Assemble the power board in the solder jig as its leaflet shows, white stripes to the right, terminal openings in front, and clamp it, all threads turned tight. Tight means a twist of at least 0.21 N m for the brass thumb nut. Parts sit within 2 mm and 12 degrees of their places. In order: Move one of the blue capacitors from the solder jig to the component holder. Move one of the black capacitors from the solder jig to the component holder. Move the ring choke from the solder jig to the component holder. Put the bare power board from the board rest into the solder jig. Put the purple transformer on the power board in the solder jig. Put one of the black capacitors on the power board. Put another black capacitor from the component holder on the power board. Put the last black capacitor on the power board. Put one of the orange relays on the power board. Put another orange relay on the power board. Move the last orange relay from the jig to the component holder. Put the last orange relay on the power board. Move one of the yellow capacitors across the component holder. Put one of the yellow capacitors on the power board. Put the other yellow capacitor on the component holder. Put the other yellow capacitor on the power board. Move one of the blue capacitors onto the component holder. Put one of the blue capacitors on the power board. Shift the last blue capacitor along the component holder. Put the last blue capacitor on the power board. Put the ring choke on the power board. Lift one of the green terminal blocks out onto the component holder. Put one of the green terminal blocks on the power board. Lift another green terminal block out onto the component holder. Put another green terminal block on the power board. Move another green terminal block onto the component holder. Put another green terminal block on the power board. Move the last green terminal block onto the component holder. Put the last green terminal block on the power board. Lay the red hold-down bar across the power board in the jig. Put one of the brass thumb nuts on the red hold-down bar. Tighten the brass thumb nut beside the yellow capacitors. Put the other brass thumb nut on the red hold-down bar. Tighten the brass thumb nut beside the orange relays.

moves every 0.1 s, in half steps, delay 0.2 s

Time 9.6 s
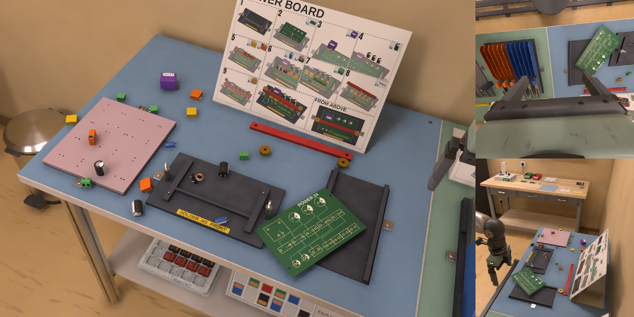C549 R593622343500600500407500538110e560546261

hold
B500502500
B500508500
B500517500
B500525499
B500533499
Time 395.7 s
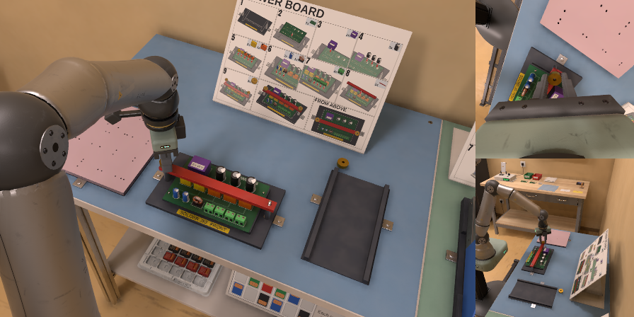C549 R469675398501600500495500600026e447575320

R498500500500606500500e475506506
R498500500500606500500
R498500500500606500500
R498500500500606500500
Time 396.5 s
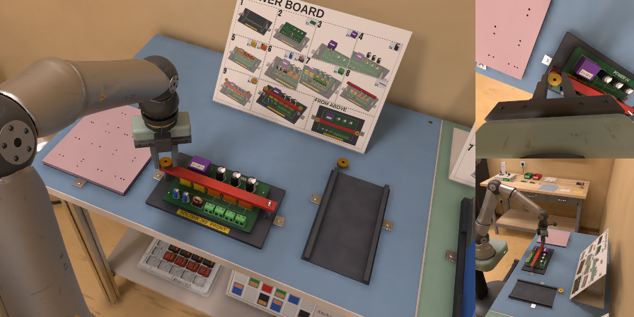C549 R469675398500600499600500500026e437578323

hold
hold
R500500500500498500510
R500500500500498500509
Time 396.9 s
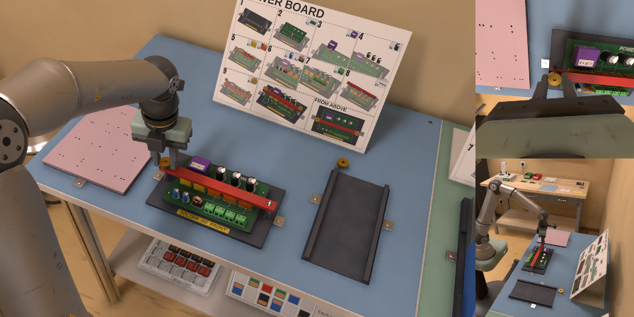C549 R469675398500600499598500481026e437578323

hold
hold
R500500500500492500500
R500500500500452500500
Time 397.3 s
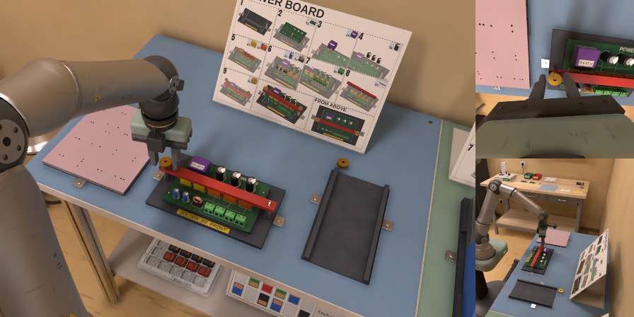C549 R469675398500600499598500482035e437578323

R500500500500410500500
R500500500500390500500
R500500500500386500500
R500500500500386500500
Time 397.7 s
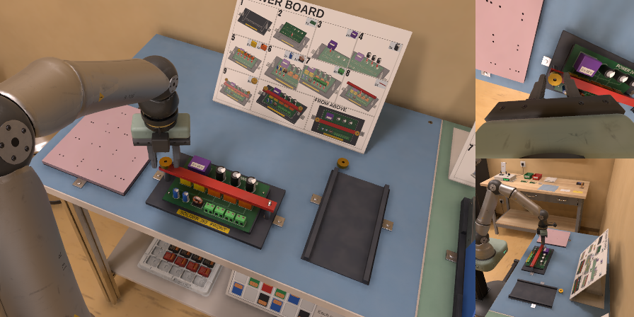C549 R469675398500600499596500528035e441577322

R500500500500388500500e516496495
R500500500500388502500
R498500502500386502500
R500498500500386500500
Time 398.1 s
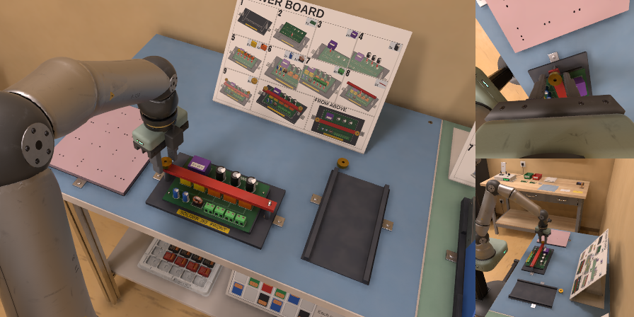C549 R469675398501600500540500592035e446576321

R500498500500386500500
R500500500500386500500
R500502500500388500500
R500500500500388500500
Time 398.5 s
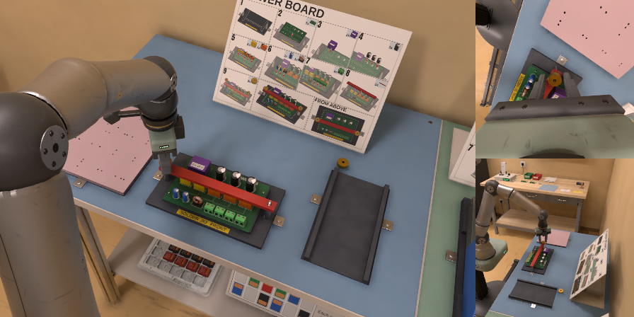C549 R469675398500600500455500589035e450575320

R500500500500386500500
R500500500500386500500
R500500500500386500500
R500500500500386500500
